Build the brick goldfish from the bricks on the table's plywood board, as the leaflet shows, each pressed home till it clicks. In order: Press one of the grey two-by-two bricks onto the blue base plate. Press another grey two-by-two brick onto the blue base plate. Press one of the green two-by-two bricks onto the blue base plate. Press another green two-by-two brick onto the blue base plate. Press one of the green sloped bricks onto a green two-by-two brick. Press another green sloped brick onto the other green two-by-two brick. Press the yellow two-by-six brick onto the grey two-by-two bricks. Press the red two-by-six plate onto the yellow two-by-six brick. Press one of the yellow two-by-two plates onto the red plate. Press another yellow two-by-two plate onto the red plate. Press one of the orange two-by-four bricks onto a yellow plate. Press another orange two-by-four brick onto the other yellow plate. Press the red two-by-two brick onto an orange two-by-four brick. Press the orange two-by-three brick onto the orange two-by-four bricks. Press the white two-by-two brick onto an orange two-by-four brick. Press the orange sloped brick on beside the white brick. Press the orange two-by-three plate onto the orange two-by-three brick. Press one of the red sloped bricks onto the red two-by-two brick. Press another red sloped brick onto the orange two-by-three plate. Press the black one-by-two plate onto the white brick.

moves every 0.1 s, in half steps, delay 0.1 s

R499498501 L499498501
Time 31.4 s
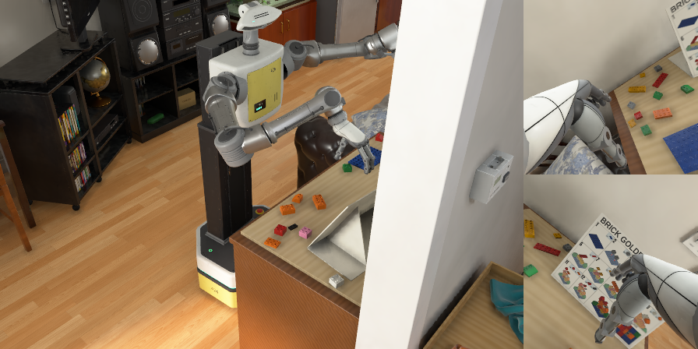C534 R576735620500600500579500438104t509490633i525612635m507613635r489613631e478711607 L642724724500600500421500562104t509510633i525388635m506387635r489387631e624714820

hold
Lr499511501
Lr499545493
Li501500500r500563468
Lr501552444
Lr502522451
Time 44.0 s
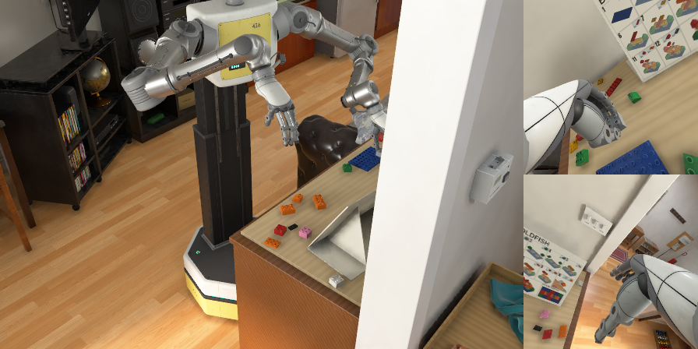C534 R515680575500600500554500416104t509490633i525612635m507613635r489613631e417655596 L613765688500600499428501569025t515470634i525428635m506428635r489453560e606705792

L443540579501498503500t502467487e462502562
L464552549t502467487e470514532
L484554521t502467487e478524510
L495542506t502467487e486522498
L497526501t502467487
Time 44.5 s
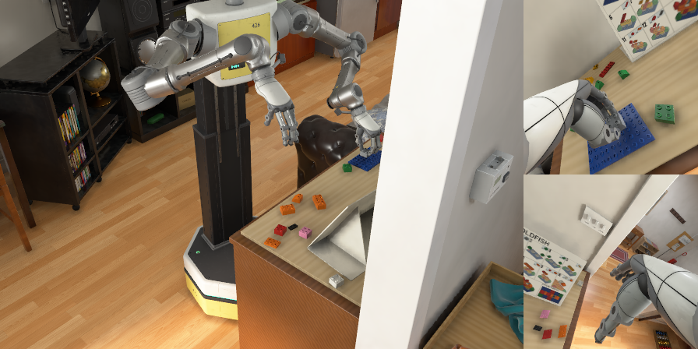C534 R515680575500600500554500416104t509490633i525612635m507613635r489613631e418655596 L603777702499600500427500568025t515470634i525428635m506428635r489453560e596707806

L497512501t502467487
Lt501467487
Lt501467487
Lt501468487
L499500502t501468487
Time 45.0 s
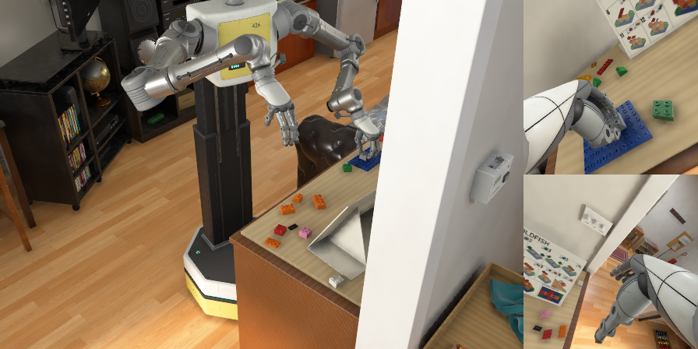C534 R515680575500600500554500416104t509490633i525612635m507613635r489613631e418655596 L603780702499600500427500568025t515470634i525428635m506428635r489453560e595709806

Lt501468487
Lt501468487
Lt501468487
Lt501468487
L497504501496502498500t501468487
L497510501495504497500t500468488
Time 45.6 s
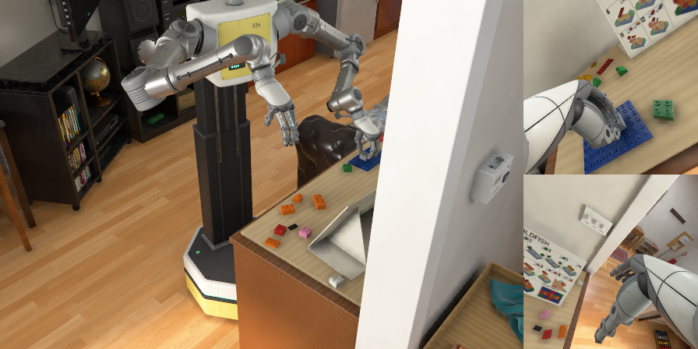C534 R515680575500600500554500416104t509490633i525612635m507613635r489613631e418655596 L603780702499600499427500569025t515470633i525428635m506428635r489453560e595709806

L497510501t500468488
L497508501t500468487
L497506501t500468487
L497504501t500468487
L499506502t500468488
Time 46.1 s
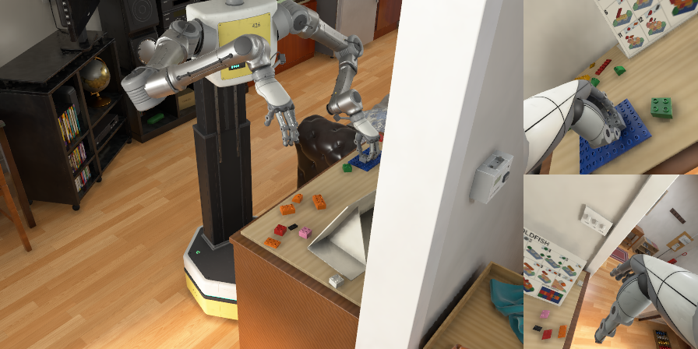C534 R515680575500600500554500416104t509490633i525612635m507613635r489613631e418655596 L603783702500600497428502570025t515470634i525428635m506428635r489453560e593710807

L499508502t500468488
L499512502t500468488i498517494
L499516502t500468488
L499518502t500468488m500515494
L499518502t499467488
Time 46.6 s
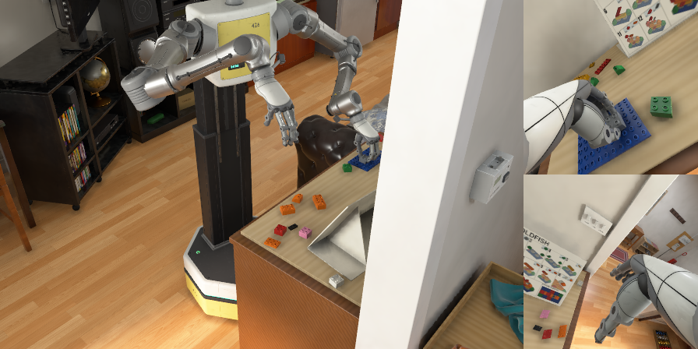C534 R514680575500600500554500416104t509490633i525612635m507613635r489613631e418655595 L603784702500600497428502570025t515470634i525429635m506429634r489453560e592711807

L496520503t504466487i498516495
Lt504466487
Lt504466487
Lt504466487
L498516504t503474491i499512496m499511496
L497508501t501491498i500504499m500504499
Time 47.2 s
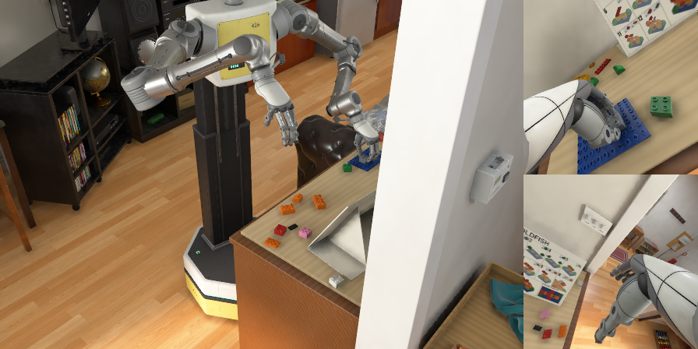C534 R514680575500600500554500416104t509490633i525612635m507613635r489613631e418655595 L603784702501600497428503570025t515470634i525429635m507429634r489453560e592712807

L497498501t500501500i500499500m501500500
L497496501m500499500
L497496501
L496494503t500499500
L496492503t500501500i500498500m500498500
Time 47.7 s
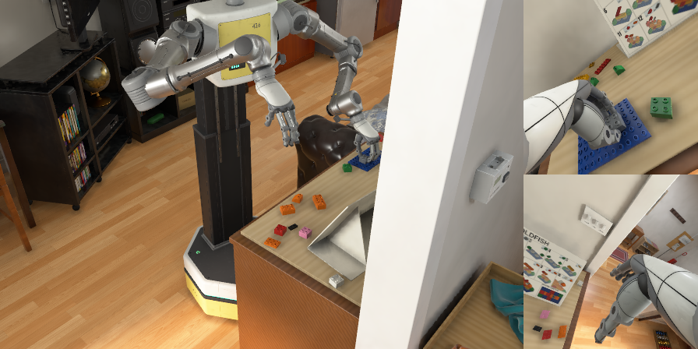C534 R515680575500600500554500416104t509490633i525612635m507613635r489613631e418655596 L603784702500600497428502570030t515473634i525427635m507427634r489453560e592712807

L497486501t499506499i500493500m500493500r500501503
L500480500t499504499i500495500m500496500r500502505e513488495
L500466500t499505500i500494500m500495500r500502506e520478496
L502452501t499504501i500495501m500496501r500501505
L521440499500494500500i501497501r500501505
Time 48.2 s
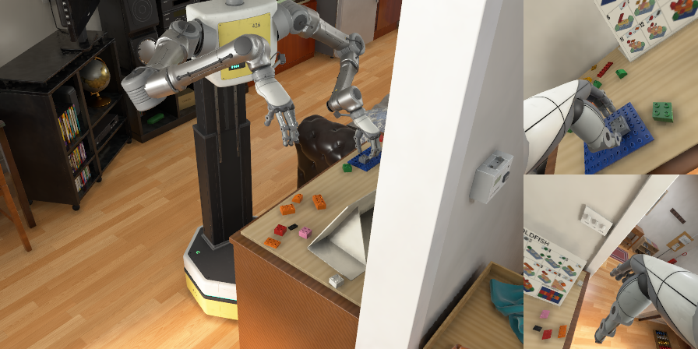C534 R515680575500600500554500416104t509490633i525612635m507613635r489613631e418655596 L603777702500600497428502570042t514479633i525420635m507420635r489455566e595708807

L545436494500488500500r500501504
L578448490503482499500
L603462486503474499500e538472467
L618472484502470501500r500500501e535478463
L622478484500470500500e530488459
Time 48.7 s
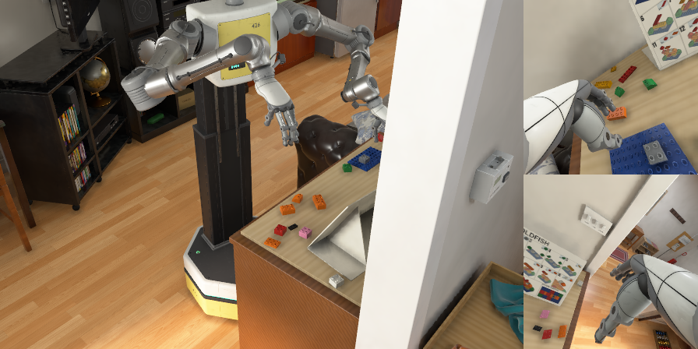C534 R515680575500600500554500416104t509490633i525612635m507613635r489613631e418655596 L622765699500600498418501557047t513481634i526417636m507418635r489456571e603699804

L622482484501470498500e526498453
L621484486501468498500e524506445
L621488486501468498500e522510439
L619498485501472498500e520514432
L606516485501476498500
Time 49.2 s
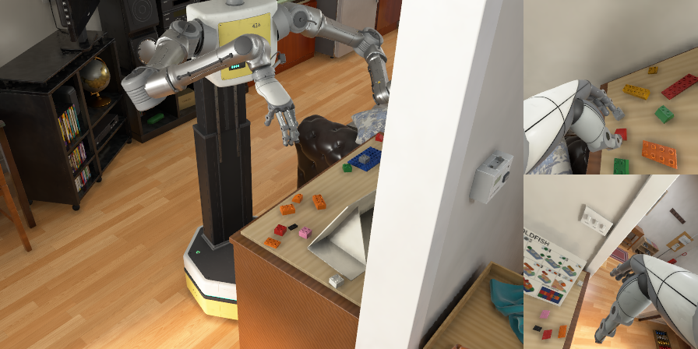C534 R515680575500600500554500416104t509490633i525612635m507613635r489613631e417655596 L656761695499600499405499531047t513481634i526417636m507418635r489456571e610698791

L585534489501482498500
L549546494502490496500
L516548499
L499538502
L495526502
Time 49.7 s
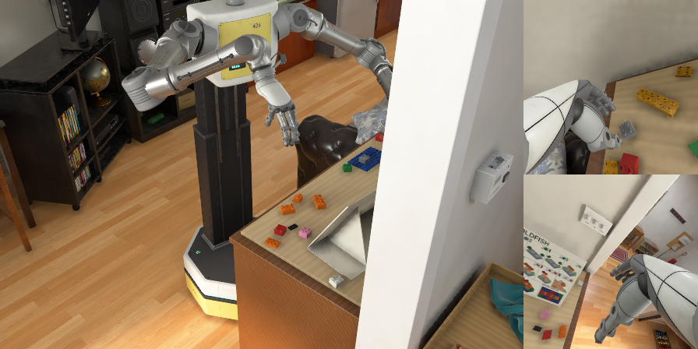C534 R515680575500600500554500416104t509490633i525612635m507613635r489613631e417655596 L672772693499600500402499520047t513481634i526417636m507418635r489456571e611704779

L496514500
L497506501
hold
hold
hold
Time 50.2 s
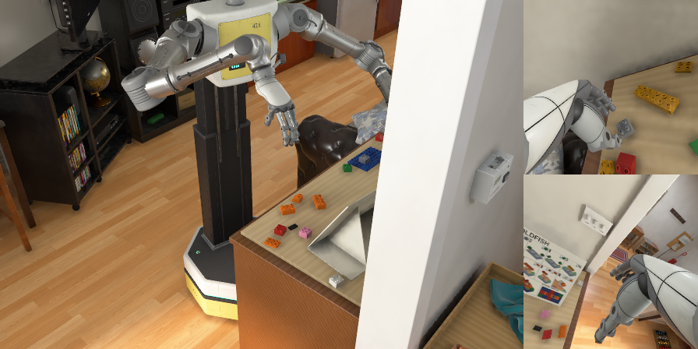C534 R515680575500600500554500416104t509490633i525612635m507613635r489613631e417655596 L672775693500600500402500520047t513481634i526417636m507418635r489456571e610706778

L496508500
L496522498
L497532496
L498532499t500498500i500503500m500502500
L497528501t501495500i500506500m500505500
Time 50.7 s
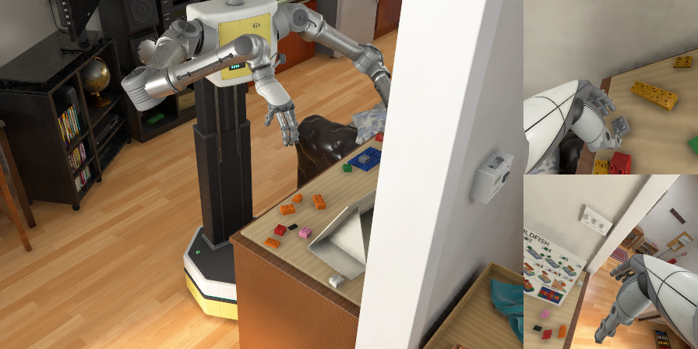C534 R515680575500600500554500416104t509490633i525612635m507613635r489613631e417655596 L672780692500600500402500520047t513481634i526418636m507418635r489456571e609709776

L497522501t501495500i500506500m500505500
L497514501t501495500i500507500m500505500
L497506501t501496500i500507500m500505500
Lt501496500i500507500m500505500
Lt501496500i500507500m500505500
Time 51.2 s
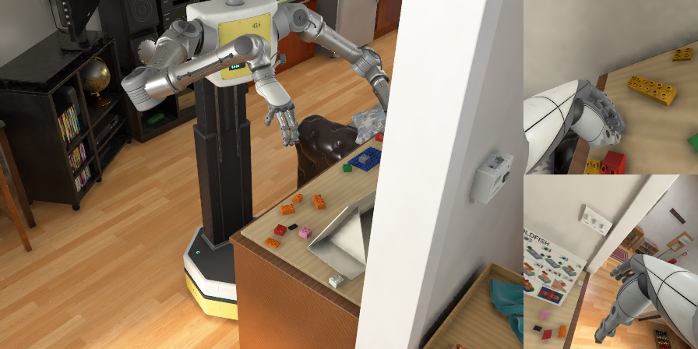C534 R515680575500600500554500416104t509490633i525612635m507613635r489613631e417655596 L672785692500600500402500520031t514474634i526428636m507426635r489456571e607712775

Lt500501500i500502499m500505500
Lt500499500i499503499m500501500
Lt501485497i498509498m500505498r500500499
L497490501t503471491i498514496m499510495r500500497
L497480501t504462486i497519493m499516493e508488502
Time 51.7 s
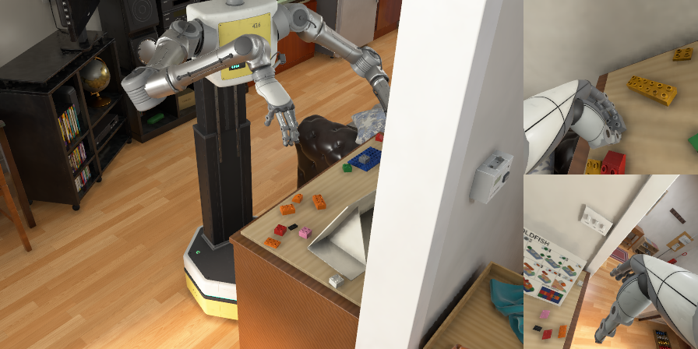C534 R515680575500600500554500416104t509490633i525612635m507613635r489613631e417655596 L672785692500600500402500520027t515474634i526431636m507430635r489456571e607712775

L492462503t504464486r500500497e512480508
L484450506500502500500t504464487i497521493r500500497e511474518
L463446514500510500500t504465487r500500497
L438448524500518500500t504464486r500500497
L409458535499524502500t504464486r500499497
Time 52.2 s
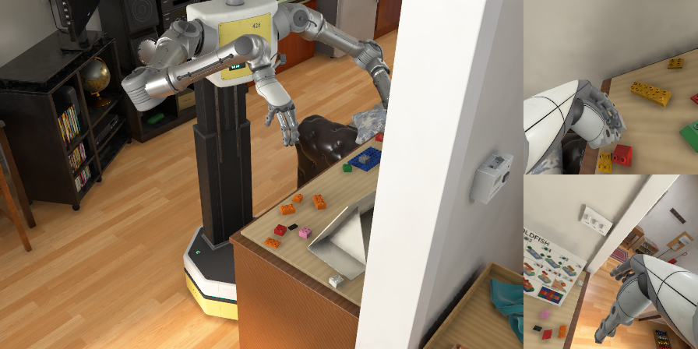C534 R515680575500600500554500416104t509490633i525612635m507613635r489613631e417655596 L667774694501600500403501525025t515472634i526431636m507430635r489456566e609706781

L390470541499528502500t504464486r500499497
L380478544501532503500t504464486i496520492m499516493r500499497e486458577
L378484545501534503500t504464486e485456570
L377490546501534503500t503464486r500499498e480460566
L378496545501532503500t503464486e477468560
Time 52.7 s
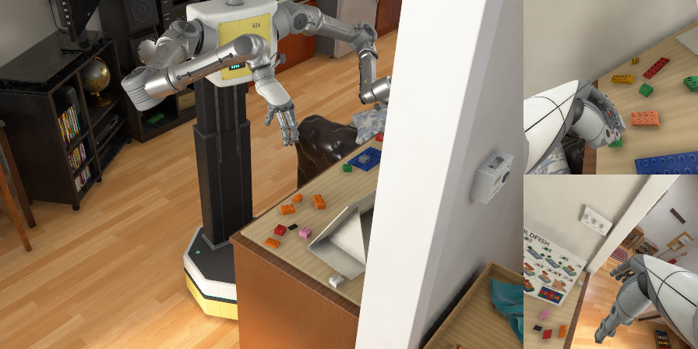C534 R515680575500600500554500416104t509490633i525612635m507613635r489613631e417655596 L640767704501600500412501548025t515472634i526431636m506430635r489455561e605696803

L388514541501528503500t503465486r500499499e474488547
L405532533500522504500t503465486
L440548520500514504500t503465486
L475552511t503465486
L494542504t503465486
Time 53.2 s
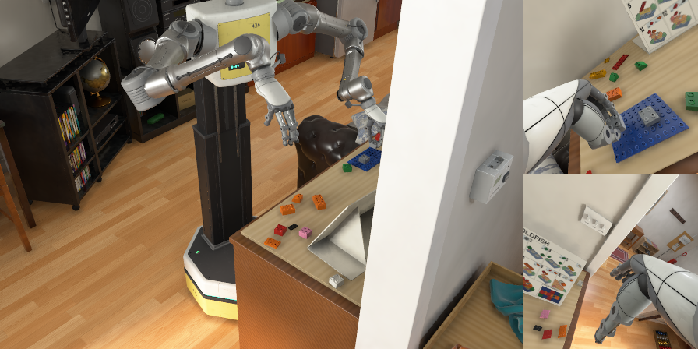C534 R514680575500600500554500416104t509490633i525612635m507613635r489613631e418655596 L614775713499600500425499567025t515472634i525431636m506430635r489454560e598695815

L497526501500500500500t503465486
L497512501t503465486
L497504501t503465487
L497500501t502465487
Lt502465487
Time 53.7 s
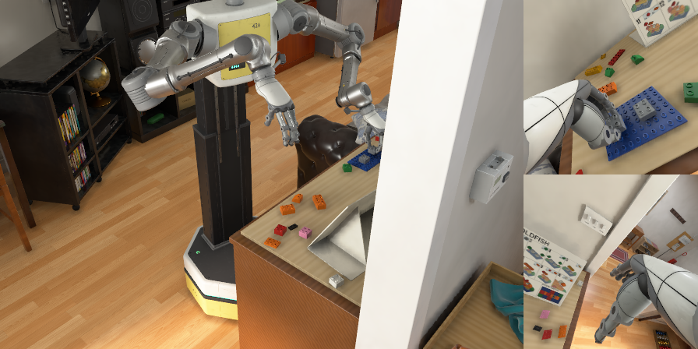C534 R515680575500600500554500416104t509490633i525612635m507613635r489613631e418655595 L614780714499600500426499567025t515472634i525431636m506430635r489454560e595700815

Lt502465487
Lt502465487
Lt502465487
Lt502465487
Lt502465487
L497502501496500500500t502465487
L500506500493500501500t502465487
L500508500494500499500t502465487
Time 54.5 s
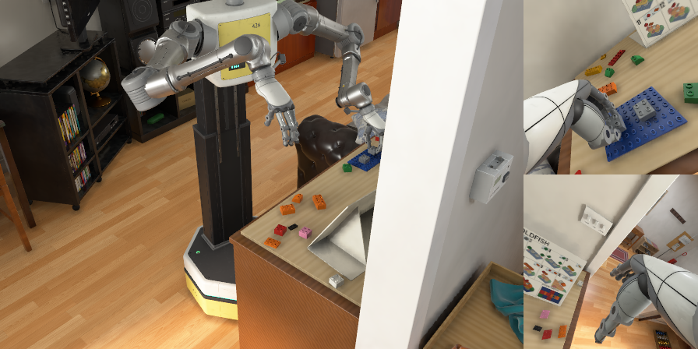C534 R515680575500600500554500416104t509490633i525612635m507613635r489613631e418655596 L614781713499600498426500567025t515472634i525431636m506430635r489454560e594700815

L499508502t501465487
L497506501t501465487
L497504501t501465487
L497506501t501465487
L497508501t501465487
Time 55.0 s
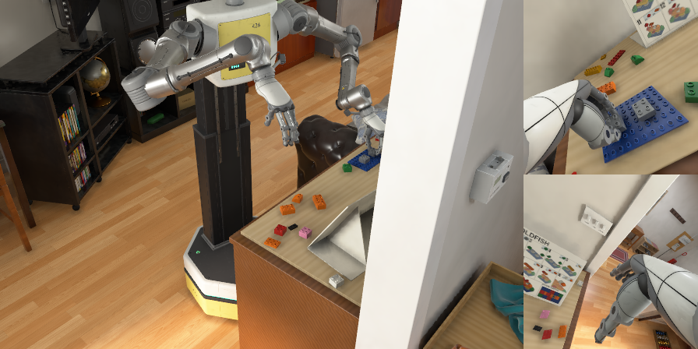C534 R515680575500600500554500416104t509490633i525612635m507613635r489613631e418655596 L614783713499600496426502567025t515472634i525431636m506430635r489454560e592703816

L497510501t501465487
L497514501t501465487m500515494
L499518502t501465487
L499518502t501465487
L496518503t504464487m499515494
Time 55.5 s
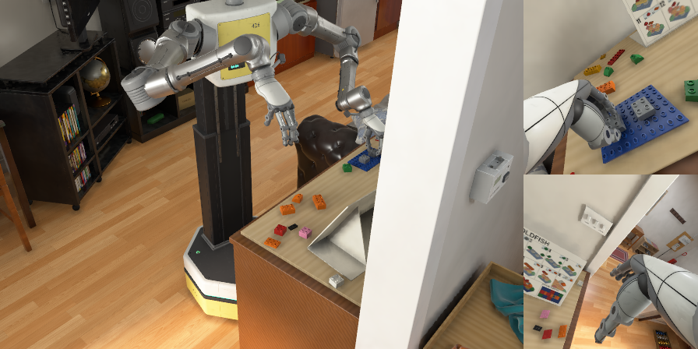C534 R514680575500600500554500416104t509490633i525612635m507613635r489613631e418655595 L614784713499600496426502567025t515473634i525432636m507431635r489454560e592704815

Lt504464487
Lt504464487
Lt504464487
L496516503t503472491i498515495m500512495
L496508503t501490498i499505499m500504499e504498495
L497498501t500501500i500499500m500499500e509492495
L497496501e504498497
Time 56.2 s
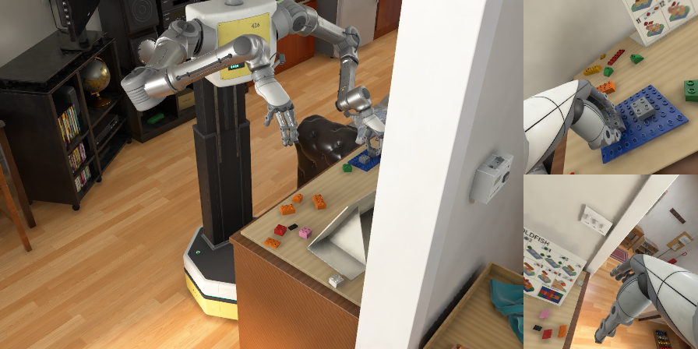C534 R514680575500600500554500416104t509490633i525612635m507613635r489613631e418655595 L614784713499600496426502567026t515473634i525431636m506430635r489454560e592703815

Le501500498
L498494504500500500500t500499500
L499492502t500501500i500498500m500498500
L497486501t499504499i500492499m500493500r500501502
L498478499t500501499i500494499m500496500r500502504
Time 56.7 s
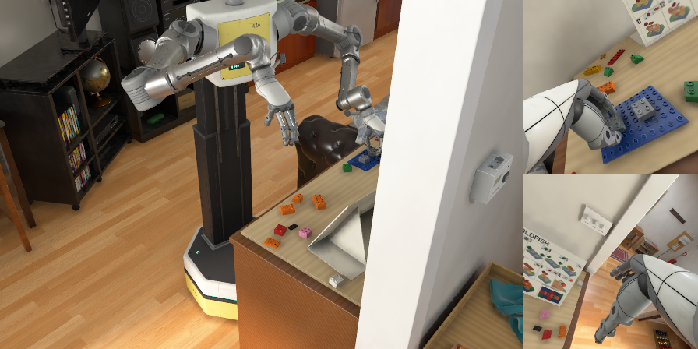C534 R514680575500600500554500416104t509490633i525612635m507613635r489613631e418655596 L614783713499600497426501567030t514476634i525430636m506429635r489454560e593702815

L500464500t500502500i500494500m500495500r500502506
L504448502t499504500i500494500m501493500r500501506
L523440502500502500500t499503501r500501506
L549440503503504499500
L582450503504504500500r500500503
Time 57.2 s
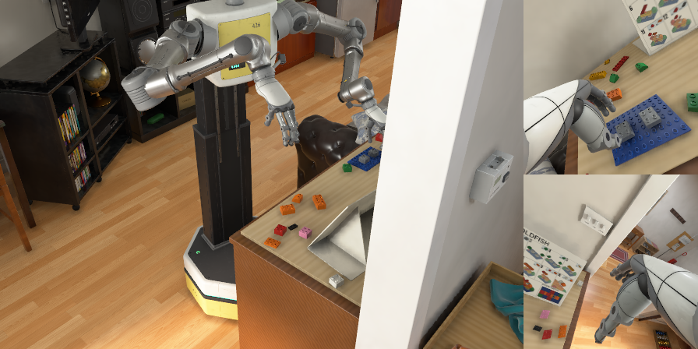C534 R515680575500600500554500416104t509490633i525612635m507613635r489613631e418655595 L616772713499600496426502567046t513481634i525419635m507418635r489456568e597693816

L609464502503506499500m500500501
L609482502503506499500
L593500504503506499500
L556526504
L519544502e497542488
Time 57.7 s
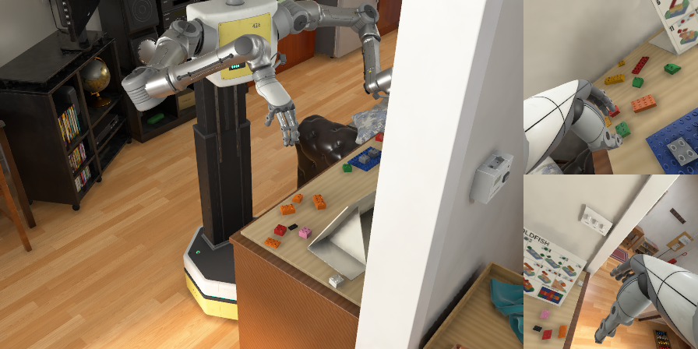C534 R515680575500600500554500416104t509490633i525612635m507613635r489613631e418655596 L643766714499600500430499571047t513481634i525418635m507417636r489456571e607677811

L499540502e493544490
L496526500e497528492
L497512501
L497504501
hold
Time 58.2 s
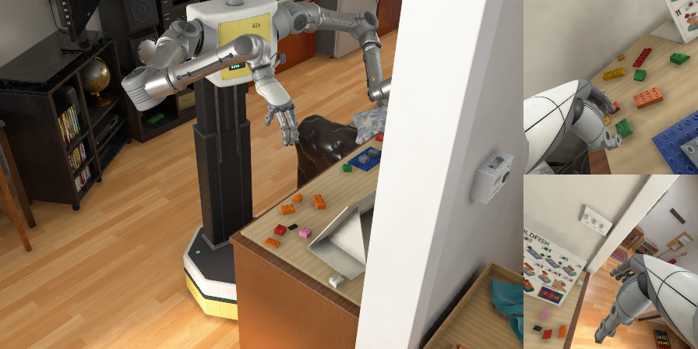C534 R515680575500600500554500416104t509490633i525612635m507613635r489613631e417655596 L646774714499600500430500571047t513481634i525418635m507417636r489456571e606684809

hold
L497498501501500498500
hold
hold
hold
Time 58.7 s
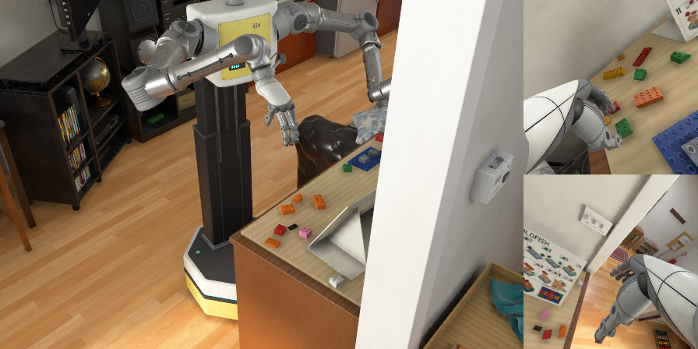C534 R515680575500600500554500416104t509490633i525612635m507613635r489613631e418655596 L646775714500600500430500571047t513481634i525418635m507417636r489456571e606685809

hold
L496510500
L496522498
L496530498498500499500
L496532498t500497500i500501501m500503500
L497530501t501494500i500504501m500506500
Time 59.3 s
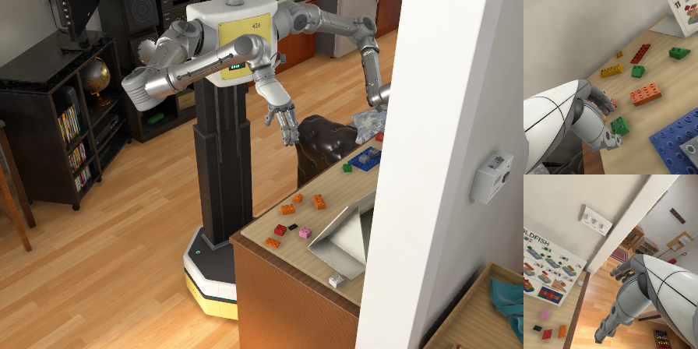C534 R515680575500600500554500416104t509490633i525612635m507613635r489613631e418655596 L645779713500600500430500571047t513481634i525418635m507417636r489456571e605689808

L497522501
L497512501t501495500i500506500m500506500
L497506501t501495500i500507500m500506500
L497502501t501495500i500507500m500506500
Lt501495500i500507500m500506500
